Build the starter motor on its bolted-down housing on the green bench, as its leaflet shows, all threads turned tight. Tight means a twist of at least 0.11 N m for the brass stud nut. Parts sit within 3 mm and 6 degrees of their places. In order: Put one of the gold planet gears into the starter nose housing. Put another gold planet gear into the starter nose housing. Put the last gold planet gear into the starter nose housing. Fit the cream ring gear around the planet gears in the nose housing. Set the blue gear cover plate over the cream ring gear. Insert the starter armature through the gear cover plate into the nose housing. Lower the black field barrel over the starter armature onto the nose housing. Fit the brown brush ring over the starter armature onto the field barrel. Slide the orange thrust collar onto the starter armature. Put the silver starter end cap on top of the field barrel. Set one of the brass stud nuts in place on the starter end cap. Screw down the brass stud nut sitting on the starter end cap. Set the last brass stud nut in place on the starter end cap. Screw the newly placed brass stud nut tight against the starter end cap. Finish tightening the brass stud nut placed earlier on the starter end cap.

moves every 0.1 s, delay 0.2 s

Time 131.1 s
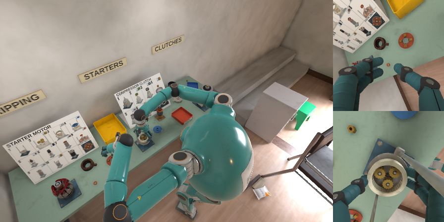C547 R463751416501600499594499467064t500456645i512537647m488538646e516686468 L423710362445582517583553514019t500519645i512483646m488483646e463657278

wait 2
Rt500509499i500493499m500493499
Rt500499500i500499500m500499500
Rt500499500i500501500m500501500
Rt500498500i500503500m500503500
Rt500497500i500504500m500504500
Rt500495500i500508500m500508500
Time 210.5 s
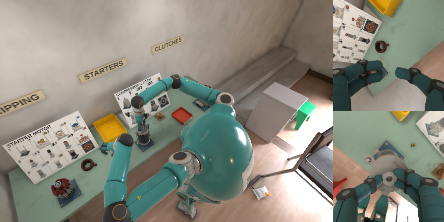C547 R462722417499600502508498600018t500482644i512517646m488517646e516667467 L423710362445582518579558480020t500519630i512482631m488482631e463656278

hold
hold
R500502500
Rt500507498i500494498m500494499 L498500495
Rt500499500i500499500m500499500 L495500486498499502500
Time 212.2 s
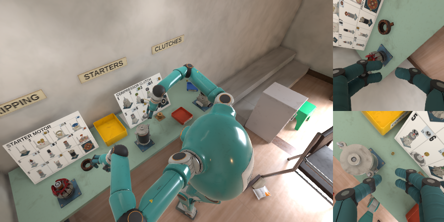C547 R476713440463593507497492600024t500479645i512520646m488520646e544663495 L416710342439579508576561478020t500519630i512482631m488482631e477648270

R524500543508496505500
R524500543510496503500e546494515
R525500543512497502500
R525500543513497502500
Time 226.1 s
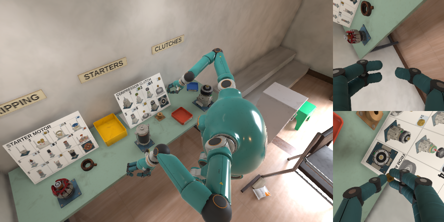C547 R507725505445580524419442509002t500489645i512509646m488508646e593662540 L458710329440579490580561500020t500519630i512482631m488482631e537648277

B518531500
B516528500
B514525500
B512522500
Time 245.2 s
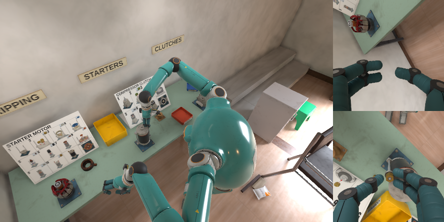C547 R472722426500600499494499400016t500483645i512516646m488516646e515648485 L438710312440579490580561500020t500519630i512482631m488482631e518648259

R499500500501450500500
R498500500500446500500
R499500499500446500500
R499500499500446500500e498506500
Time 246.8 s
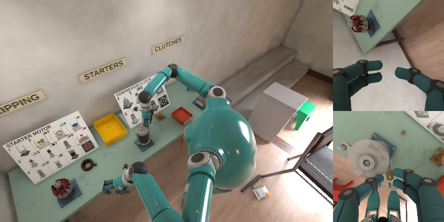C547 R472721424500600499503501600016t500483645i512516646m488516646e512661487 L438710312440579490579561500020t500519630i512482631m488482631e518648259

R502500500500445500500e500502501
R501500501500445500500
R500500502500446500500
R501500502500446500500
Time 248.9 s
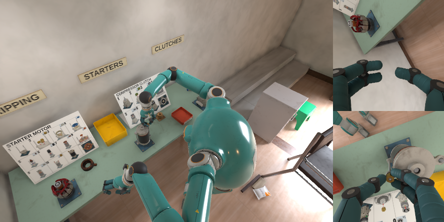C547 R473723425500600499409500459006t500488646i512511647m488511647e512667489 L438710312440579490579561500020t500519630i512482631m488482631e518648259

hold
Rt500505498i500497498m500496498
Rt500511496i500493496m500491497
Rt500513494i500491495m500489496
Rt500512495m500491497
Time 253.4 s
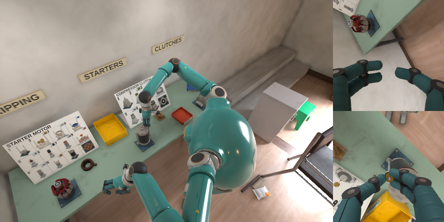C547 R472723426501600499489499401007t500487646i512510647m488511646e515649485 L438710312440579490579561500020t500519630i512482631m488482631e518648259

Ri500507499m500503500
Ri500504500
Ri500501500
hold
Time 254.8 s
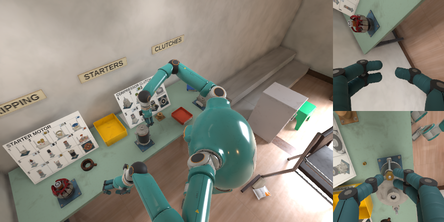C547 R472721426500600499571499429016t500483646i512516646m488516646e514653486 L438710312440579490580561500020t500519630i512482631m488482631e518648259

R500500499500445500500
R500500498500445500500
R500501498500446500500
R501500499500446500500
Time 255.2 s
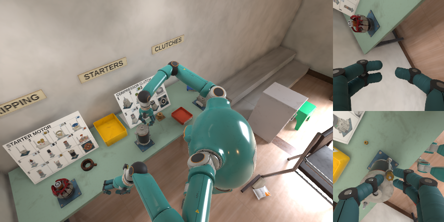C547 R471721425500600499600500504016t500483646i512516646m488516646e513656487 L438710312440579490579561500020t500519630i512482631m488482631e518648259

R501500499500446500500
R501500499500445500500e499504500
R501500499500445500500
R501500499500446500500
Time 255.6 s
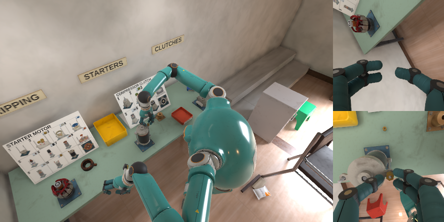C547 R472722424501600499565500576016t500483646i512516646m488516646e513660487 L438710312440579490579561500020t500519630i512482631m488482631e518648259

R501501500500446500500
R501500501500446500500
R502499500500445500500
R502500500500445500500e500503501
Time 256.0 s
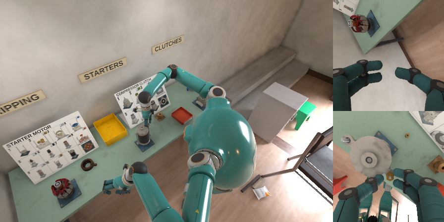C547 R472721424500600499488501599016t500483646i512516646m488516646e512662487 L438710312440579490580561500020t500519630i512482631m488482631e518648259

R501500501500446500500
R501500501500446500500
R501501501500445500500
R500500501500445500500
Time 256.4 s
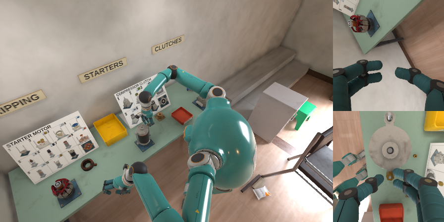C547 R473721425500600499419501559016t500483646i512516646m488516646e512665488 L438710312440579490580561500020t500519630i512482631m488482631e518648259

R500500502500446499500
R500500502500448500500e500502501
R500502501500461500500
R500503500500476500500
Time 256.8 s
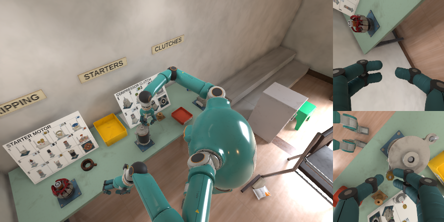C547 R473721425500600499402500481016t500483646i512516646m488516646e512667489 L438710312440579490580561500020t500519630i512482631m488482631e518648259

R500502500500488500500
R500501500
hold
hold
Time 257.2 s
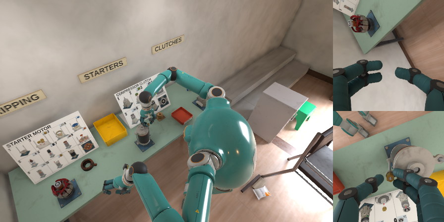C547 R473722425500600499409500459016t500483646i512516646m488516646e512668489 L438710312440579490579561500020t500519630i512482631m488482631e518648259

R500501500500498500500
R500502500500495500500t500505500i500496500m500496500
Rt500506500
Ri500495500m500496500
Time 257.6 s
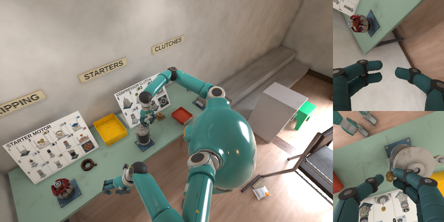C547 R473723425500600499410500456015t500484646i512516646m488515646e512668489 L438710312440579490579561500020t500519630i512482631m488482631e518648259

Rt500506500i500495500m500495500
Rt500506500i500495500m500495500
Rt500500499i500495500m500501500
Ri500494500
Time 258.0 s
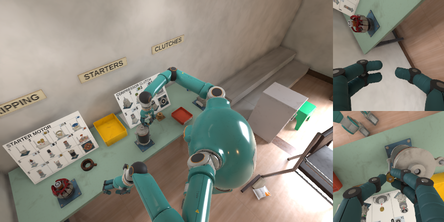C547 R473723425500600499411500455005t500489647i512511647m488511647e512668489 L438710312440579490579561500020t500519630i512482631m488482631e518648259

Rt500502499i500496499m500498499
Rt500510497i500495498m500493498
Rt500515494i500492495m500489496
Rt500515493i500491495m500489496
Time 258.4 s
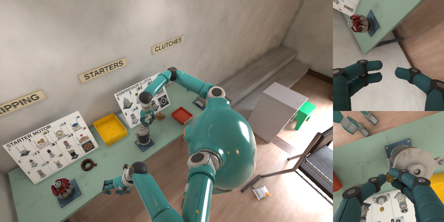C547 R473723425500600499410500455004t500489646i512509647m488511647e512668489 L438710312440579490580561500020t500519630i512482631m488482631e518648259

Rt500514494
R500500500
hold
R500500500500503500500
R500500499500522500500
R500500499500543500500
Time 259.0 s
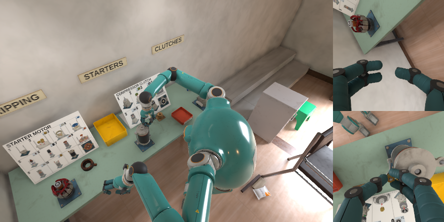C547 R473723425500600499410500456001t500491646i512509647m488510646e512668489 L438710312440579490579561500020t500519630i512482631m488482631e518648259

R500500498500552500500
R499500499500553500500t500514493i500489495m500489495e500494498
R499500499500554500500t500516493i500488495m500488495
R499500499500554500500t500517491i500487494m500487494
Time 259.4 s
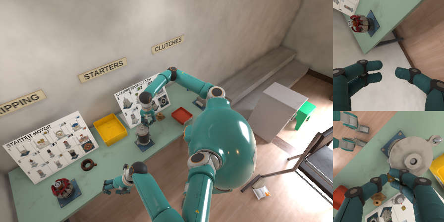C547 R473723425501600499401501517001t500491646i512509647m488510646e512666488 L438710312440579490579561500020t500519630i512482631m488482631e518648259

R499500499500554500500
R499500500500554500500e501494500
R499500500500553500500
R499499501500553500500
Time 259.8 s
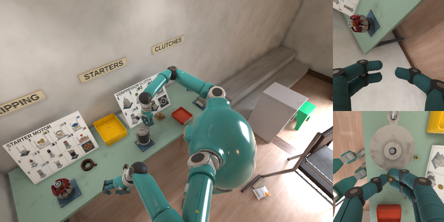C547 R473723424501600499445501583001t500491645i512509646m488510646e512664488 L438710312440579490580561500020t500519630i512482631m488482631e518648259

R499499501500554500500
R499499501500554500500e501492499
R499499501501554500500
R500499502501554500500
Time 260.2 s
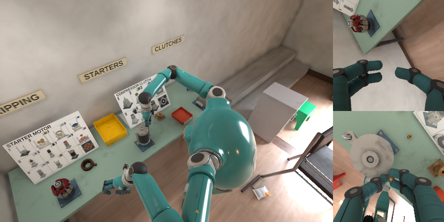C547 R472723424500600499522501597001t500491645i512509646m488510646e512662487 L438710312440579490580561500020t500519630i512482631m488482631e518648259

R500499502500553500500
R501499502500553500500
R501499502500554500500e502491499
R501499501500554500500
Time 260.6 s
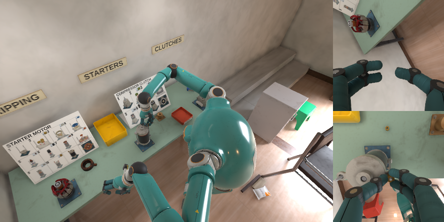C547 R471723425500600499586500551001t500491645i512509646m488509646e512660487 L438710312440579490580561500020t500519630i512482631m488482631e518648259

R502499501500554500500
R502499501500554500500
R502499501500553500500e502491499
R502499500499553500500
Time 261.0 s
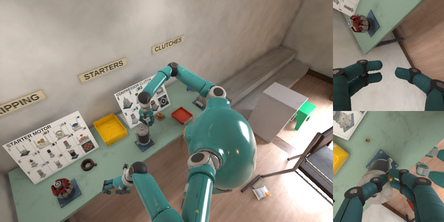C547 R471723425500600499596500472001t500491645i512508646m488509646e513657487 L438710312440579490580561500020t500519630i512482631m488482631e518648259

R502499500499553500500
R502499499500554500500
R502499499500554500500e502489497
R502499499500550500500
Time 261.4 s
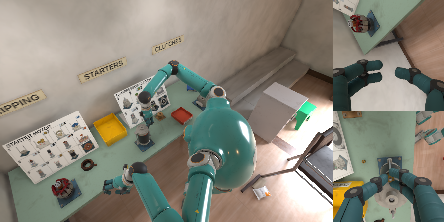C547 R472723426500600499546499411001t500491645i512508646m488509646e514653487 L438710312440579490580561500020t500519630i512482631m488482631e518648259

R501499499499531500500
hold
R500499498500501500500
hold
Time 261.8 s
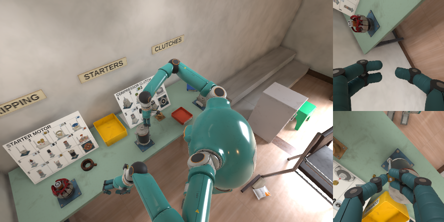C547 R472723426500600499490499401001t500491645i512508646m488509646e515651486 L438710312440579490579561500020t500519630i512482631m488482631e518648259

Rt500513494i500490496m500490496
Rt500505498i500497499m500497499
R500498499t500499500i500501500m500501500
Rt500498500i500502500m500502500
R500499499t500498500i500503500m500503500
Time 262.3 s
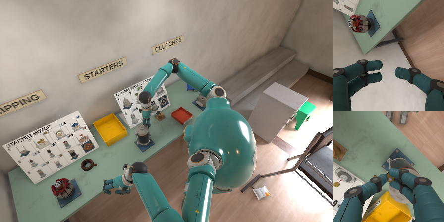C547 R472723426500600499490499401003t500489646i512509647m488510646e515651486 L438710312440579490579561500020t500519630i512482631m488482631e518648259

Rt500497500i500504500m500504500
Rt500495499i500506500m500506500
hold
Ri500503500m500502500
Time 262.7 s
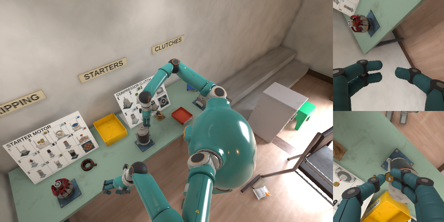C547 R472723426500600499490499401011t500485646i512513647m488514646e515650486 L438710312440579490579561500020t500519630i512482631m488482631e518648259

Rt500499500i500501500
Rm500499500
hold
R500499500500499500500
R500497500500493500500
R499496500500483500500
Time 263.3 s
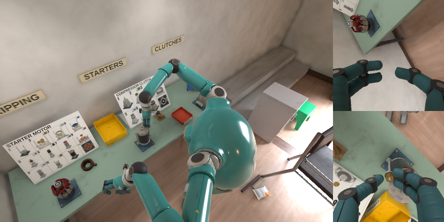C547 R472723426500600499491499400016t500482645i512516647m488516646e515651486 L438710312440579490580561500020t500519630i512482631m488482631e518648259

R499497500500468500500
R499499500500455500500
R499500500500450500500
R499500499500449500500
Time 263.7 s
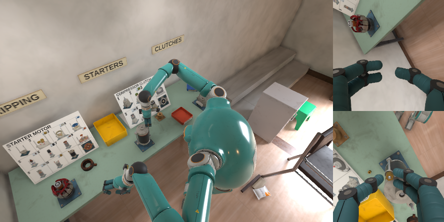C547 R472721426500600499535499406016t500482645i512516647m488516646e515652486 L438710312440579490579561500020t500519630i512482631m488482631e518648259

R499500499500449500500e498506500
R499501499500448500500
R500500499500448500500
R500500499500449500500
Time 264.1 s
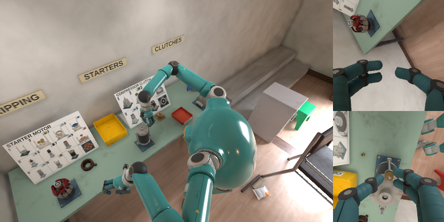C547 R471722425500600499591499458016t500482645i512516647m488516646e514656487 L438710312440579490579561500020t500519630i512482631m488482631e518648259

R500500498500449500500
R500500498500448500500e498504499
R501500499500448500500
R501500499500449500500
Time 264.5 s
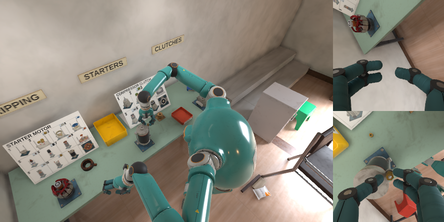C547 R471722425501600499594500534016t500482645i512516647m488516646e513659487 L438710312440579490580561500020t500519630i512482631m488482631e518648259

R501500499500449500500
R501500499500448501500
R501501500500448500500
R501500500500449500500e500503501
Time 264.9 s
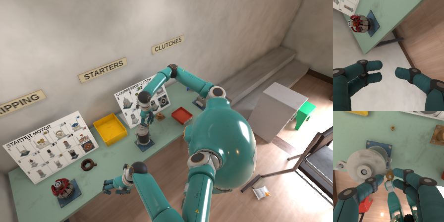C547 R472722424500600499543501591016t500482645i512516647m488516646e512662487 L438710312440579490579561500020t500519630i512482631m488482631e518648259

R501500500500449500500
R502500501500448500500
R502500501500448500500
R501500501500451500500
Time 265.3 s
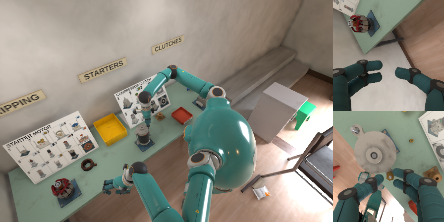C547 R473722424500600499466501594016t500482645i512516647m488516646e512664488 L438710312440579490579561500020t500519630i512482631m488482631e518648259

R500502500500463500500
R500504500500476500500
R501503500500488500500
hold
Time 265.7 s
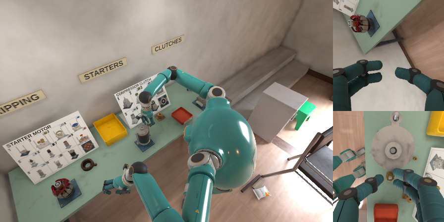C547 R473723425500600499420501559016t500482645i512516647m488516646e512666488 L438710312440579490580561500020t500519630i512482631m488482631e518648259

R500500500
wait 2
R500501500500498500500
R499502501500496500500t500504500i500496500m500496500
Rt500505500i500495500
